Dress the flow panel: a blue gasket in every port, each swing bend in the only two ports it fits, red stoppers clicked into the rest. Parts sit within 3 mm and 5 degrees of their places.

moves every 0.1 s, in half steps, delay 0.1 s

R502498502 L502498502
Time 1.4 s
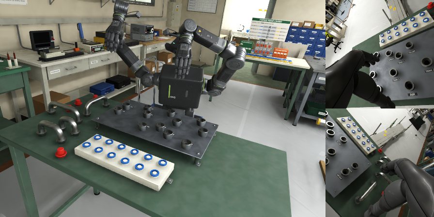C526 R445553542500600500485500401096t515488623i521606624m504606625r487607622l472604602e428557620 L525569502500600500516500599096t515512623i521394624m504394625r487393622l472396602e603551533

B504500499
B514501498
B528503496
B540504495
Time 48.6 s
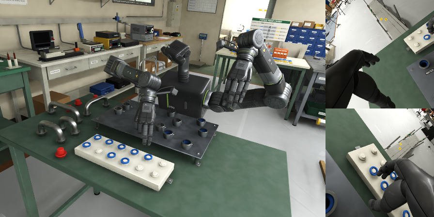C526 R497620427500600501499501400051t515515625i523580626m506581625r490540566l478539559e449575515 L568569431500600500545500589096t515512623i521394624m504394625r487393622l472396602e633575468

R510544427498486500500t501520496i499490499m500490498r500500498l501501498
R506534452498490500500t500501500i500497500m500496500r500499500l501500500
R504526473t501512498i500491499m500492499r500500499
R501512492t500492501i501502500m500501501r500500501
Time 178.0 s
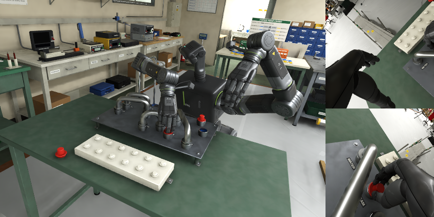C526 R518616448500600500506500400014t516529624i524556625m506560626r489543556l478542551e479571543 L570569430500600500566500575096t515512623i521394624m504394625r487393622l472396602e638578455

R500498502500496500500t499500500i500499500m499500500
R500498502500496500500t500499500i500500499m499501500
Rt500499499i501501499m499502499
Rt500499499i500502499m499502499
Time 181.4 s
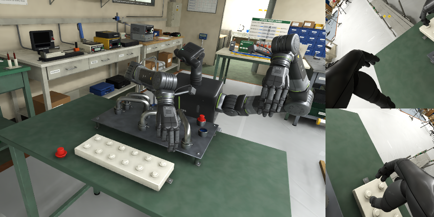C526 R516609409500600500518500402044t515517624i524576626m506576625r490540566l478539560e475573502 L593569418500600500545500589096t515512623i521394624m504394625r487393622l472396602e653578460

hold
hold
hold
hold
R483490505500502500500t500496500i500504500m500504500
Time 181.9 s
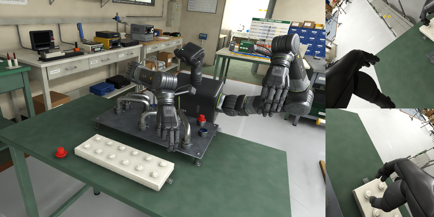C526 R516609410500600500518500402044t515517624i524576626m506576625r490540566l478539560e475573503 L593569418500600500545500589096t515512623i521394624m504394625r487393622l472396602e653578460

R463484508500506500500t500491500i500510500m500510500
R425484512500512500500t500486500i500514500m500515500
R393494516500518500500t500488500i500511500
R367502516500524500500e441504536
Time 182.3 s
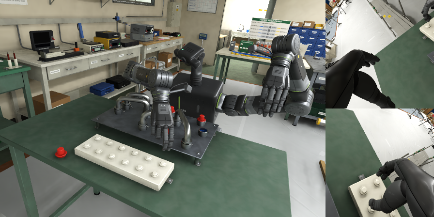C526 R506607411500600500513500401066t515507624i524588626m506588625r490540566l478539560e468573506 L594569418500600500545500589096t515512623i521394624m504394625r487393622l472396602e653578460

R359508517500526500500e443504538
R357510519500526500500e447506537
R359514519500524500500
R359518517500524500500
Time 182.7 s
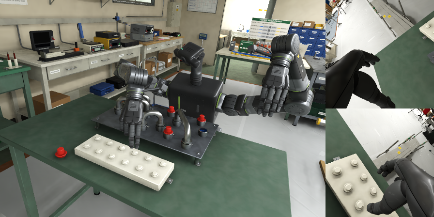C526 R479609414500600500495500400074t515502624i524591626m506591625r490540566l478539560e457575514 L593569418500600500545500589096t515512623i521394624m504394625r487393622l472396602e653578460

R357522517500524500500
R359528519500524500500e463524524
R361532519498524502500e469522519
R361538517498526502500e473528510
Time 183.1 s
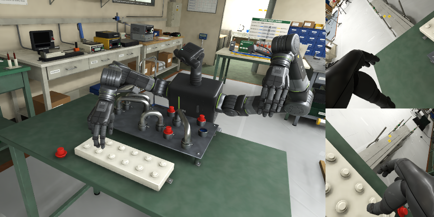C526 R451614417501600500479500402074t515502624i524591626m506591625r490540566l478539560e449579519 L593569418500600500545500589096t515512623i521394624m504394625r487393622l472396602e653578460

R363542516500528500500e480534503
R369540515500526500500
R375538516500524502500
R403532514500516502500
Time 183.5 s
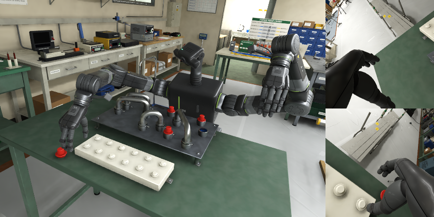C526 R424622420501600500462500408074t515502624i524591626m506592625r490540566l478539560e445586519 L593569418500600500545500589096t515512623i521394624m504394625r487393622l472396602e653578460

R435524511500512500500
R469512507
hold
hold
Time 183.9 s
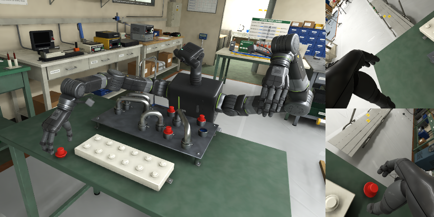C526 R412627422501600500455501411074t515502624i524591626m506592625r490540566l478539560e445589518 L593569418500600500545500589096t515512623i521394624m504394625r487393622l472396602e653578460

hold
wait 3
R502498502
R504498501
hold
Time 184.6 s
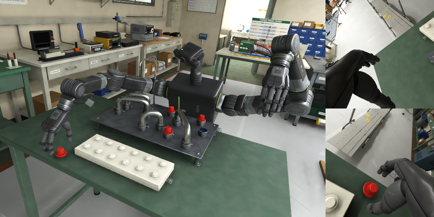C526 R412627421500600500455500411074t515502624i524591626m506592625r490540566l478539560e445589518 L593569418500600500545500589096t515512623i521394624m504394625r487393622l472396602e653578460

hold
hold
R502514502t500506500i500496500m500494500
R504528499t500512500i500490500m500489500
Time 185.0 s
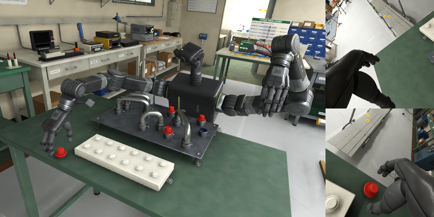C526 R412628421500600500455500411073t515503624i524590626m506591625r490540566l478539560e445590518 L593569418500600500545500589096t515512623i521394624m504394625r487393622l472396602e653578460

R504532499t500512500i500489500m500488500
R502522502t500511500i500490500m500488500
Rt500510500i500489500m500488500
R501502504t500510500i500488500m500488500
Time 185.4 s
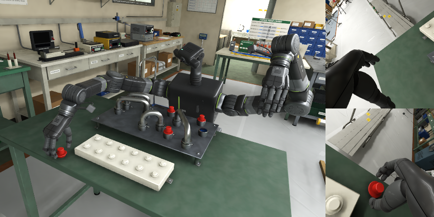C526 R413633421500600500455500411044t515517624i524577626m506575625r490540566l478539560e444592518 L593569418500600500545500589096t515512623i521394624m504394625r487393622l472396602e653578460

Rt500509500i500487500m500488500
Rt500510500i500486500m500488500
Rt500510500i500493500m500495500
Rt500510500i500494499m500495500
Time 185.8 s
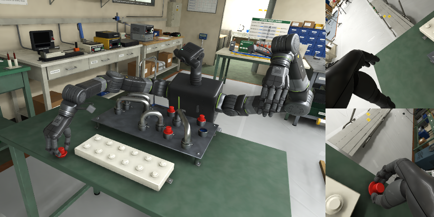C526 R413633421500600500455500411020t515527625i524562626m506562626r490540566l478539560e444592519 L593569418500600500545500589096t515512623i521394624m504394625r487393622l472396602e653578460

Rt500504498i499496498m500497498
Rt501514495i498491497m499490496r500500498l501501498
Rt503525489i498487495m499485492r500500497
R500494502t503528489m499485493l501501497
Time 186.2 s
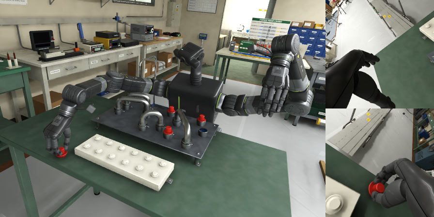C526 R413633421500600500455500411015t515530624i523558625m506562625r490540564l479539558e444592518 L593569418500600500545500589096t515512623i521394624m504394625r487393622l472396602e653578460

R501478504t503528488i498487495m499483492r500500497
R505456505498498500500t502528489r500500497l501500498e510480496
R528430510498492500500l500500498e509462507
R556414517500486500500r500500497l500500498
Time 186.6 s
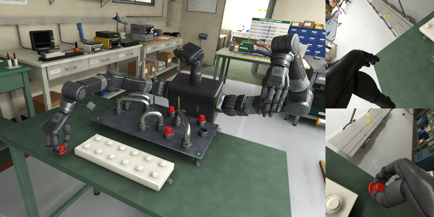C526 R415626421500600500457500410013t516531624i524557624m506561625r490540561l479540555e445588519 L593569418500600500545500589096t515512623i521394624m504394625r487393622l472396602e653578460

R585416525500482500500
R604428531500480500500r500501497l500501498
R617440533500476500500
R621448535500474500500e497466533
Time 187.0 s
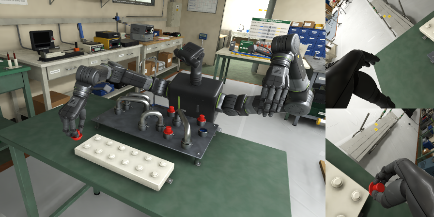C526 R434611426500600499470499405013t516531624i524557624m505561625r490541558l478541553e443579527 L593569418500600500545500589096t515512623i521394624m504394625r487393622l472396602e653578460

R625450534502472500500t501528489r500501498l500501498e506464525
R625450534502472500500e511466516
R625450534500470498500e512470510
R621452535500470498500r500502499
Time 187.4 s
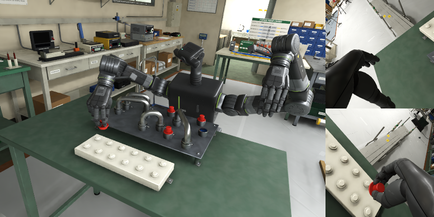C526 R459602432499600500489499401013t516531624i524557624m505561625r490542556l478542551e445572532 L593569418500600500545500589096t515512623i521394624m504394625r487393622l472396602e653578460

R619456535500474498500
R625458534502476500500
R627466536502476500500e529470491
R631472535500476500500e531470491
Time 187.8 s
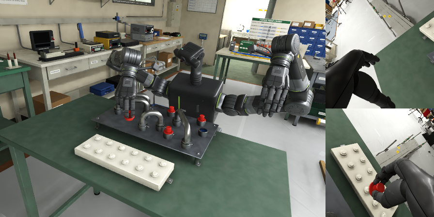C526 R484594439500600500507500400013t515531624i524557624m505561625r490543556l478542551e449566532 L593569418500600500545500589096t515512623i521394624m504394625r487393622l472396602e653578460

R629480535500478498500e531474489
R627486536500478498500e534476482
R627492536500474500500e535480478
R627496536500470500500e538482473
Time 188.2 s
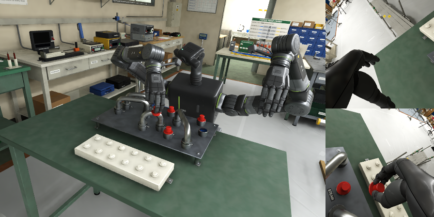C526 R510591445500600500523500403013t515531624i524557624m505561625r490543556l478542551e456561529 L593569418500600500545500589096t515512623i521394624m504394625r487393622l472396602e653578460

R627498536500470500500e542484471
R630496537500472498500t500528489e550482470
R630500537500474498500e555484467
R628508538502476498500e557488464
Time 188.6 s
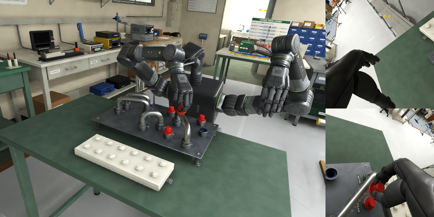C526 R536591452500600500541500409013t515531624i524556624m505561625r490543556l478542551e465557523 L593569418500600500545500589096t515512623i521394624m504394625r487393622l472396602e653578460

R619534535500476500500e553496463
R604560529500478500500e544504462
R568580521500484498500e525514468
R532582511500492498500e510518474
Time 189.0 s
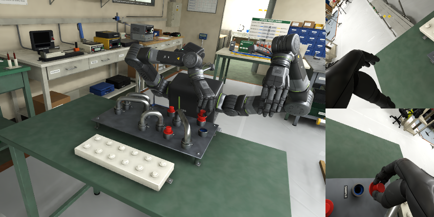C526 R557602457499600500554500416013t514531624i524556624m505561625r490543556l478542551e474557516 L594569418500600500545500589096t515512623i521394624m504394625r487393622l472396602e653578460

R507568507e497516484
R501544504
R498520502
hold
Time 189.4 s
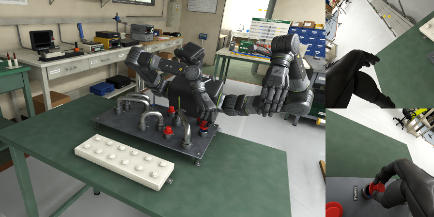C526 R558612458500600500555500416013t514531624i524556624m505561625r490543556l478542551e474559514 L593569418500600500545500589096t515512623i521394624m504394625r487393622l472396602e653578460

hold
hold
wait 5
R501502506
R502508510
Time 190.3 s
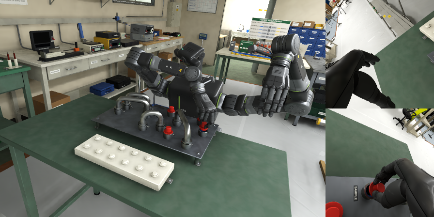C526 R558612458500600500555500416013t514531624i524556624m505561625r490543556l478542551e473559514 L593569418500600500545500589096t515512623i521394624m504394625r487393622l472396602e653578460

R501514508
R501516506
R500516502i497490496m500482491
R498516502
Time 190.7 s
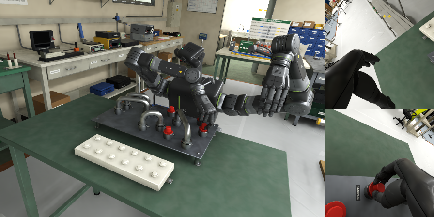C526 R558615459500600500555500416013t514531624i524556624m505561625r490543556l478542551e473560514 L593569418500600500545500589096t515512623i521394624m504394625r487393622l472396602e653578460

R498516502
R499520504
R499524504
R498526502t504528489i498487495m498485494
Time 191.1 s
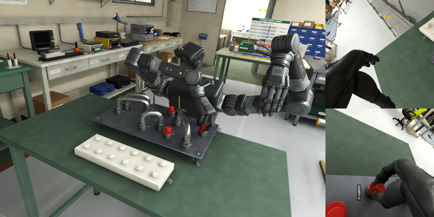C526 R558616459501600499555499416014t514530624i523556624m507561625r490543556l478542551e473560513 L593569418500600500545500589096t515512623i521394624m504394625r487393622l472396602e653578460

R498526502
hold
hold
R498518502
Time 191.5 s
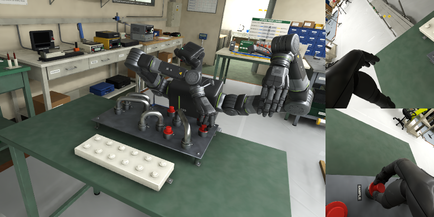C526 R558616459500600499555499416013t514530624i523556624m506561625r490543556l478542551e473561513 L593569418500600500545500589096t515512623i521394624m504394625r487393622l472396602e653578460

R496510503
R496500503e501496504
R496494503500500500500e501494506
R499492504
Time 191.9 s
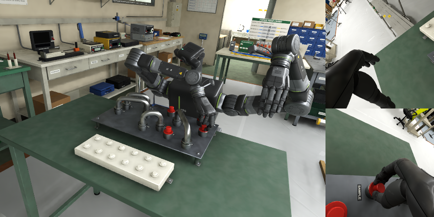C526 R558616458500600500555500417014t514530624i523556624m506561625r490543556l478542551e474560513 L594569418500600500545500589096t515512623i521394624m504394625r487393622l472396602e653578460

hold
hold
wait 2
R498496502500498500500t502515496i499493498m500492497
R498498502500496500500t500499500i500499500m500499500
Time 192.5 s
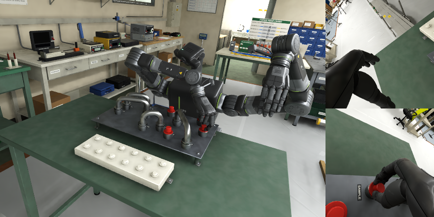C526 R558616459500600500555500417014t514530624i523556625m506562626r490543556l478542551e473560514 L593569418500600500545500589096t515512623i521394624m504394625r487393622l472396602e653578460

Ri500501500m500501500
Rt500499500i500502500m500502500
Rt500499499i500502499m500502499
R498496502t500498500i500502500m500502500
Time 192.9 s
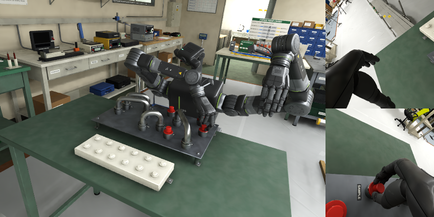C526 R558616459500600500557500418019t514528624i524559625m506564626r490543556l478542551e473560513 L593569418500600500545500589096t515512623i521394624m504394625r487393622l472396602e653578460

R498478502t500493500i500512500m500508500r500498504l501498502
R498454500t500488501i500519500m500512500l501497503
R492422491t501488500i500518500m500513499r500498507l501498505
R489398482r500500504e510486509
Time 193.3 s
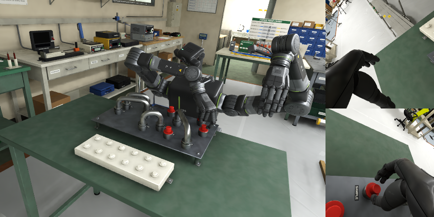C526 R558608458500600500557500418043t514518624i524576625m506575625r490541560l479539554e473560514 L593569418500600500545500589096t515512623i521394624m504394625r487393622l472396602e653578460

R483386472500502500500m500504500r500500504e521482505
R482386466t500499500l500500502e528484499
R479388461r500500502e534488494
R479394461500502500500r500500502l500500502e541488493
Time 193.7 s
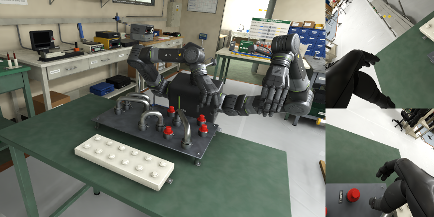C526 R554586451500600500556500417051t515514624i524579625m506579625r490541564l479539557e478556515 L594569418500600500545500589096t515512623i521394624m504394625r487393622l472396602e653578460

R481412469e539488494
R486436478r500499501l500500502
R492464489r500499501
hold
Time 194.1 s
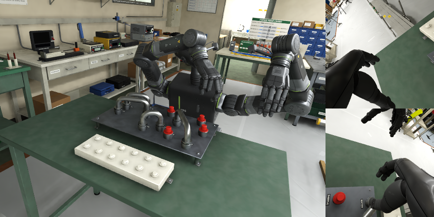C526 R552572445500600500555500417050t515514624i524579625m506579625r490540566l478539559e484554514 L594569418500600500545500589096t515512623i521394624m504394625r487393622l472396602e653578460

hold
hold
hold
R499498504
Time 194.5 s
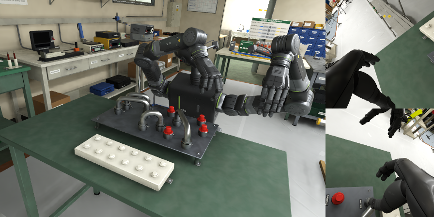C526 R552572445500600500555500417050t515514624i524579625m506579625r490540566l478539560e484554514 L593569418500600500545500589096t515512623i521394624m504394625r487393622l472396602e653578460

hold
hold
hold
hold
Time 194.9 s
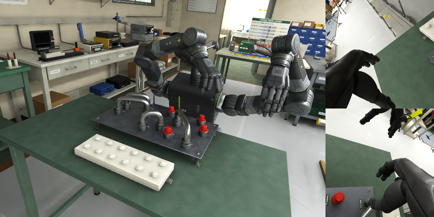C526 R552572445500600500555500417050t515514624i524579625m506579625r490540566l478539560e484554514 L593569418500600500545500589096t515512623i521394624m504394625r487393622l472396602e653578460

done
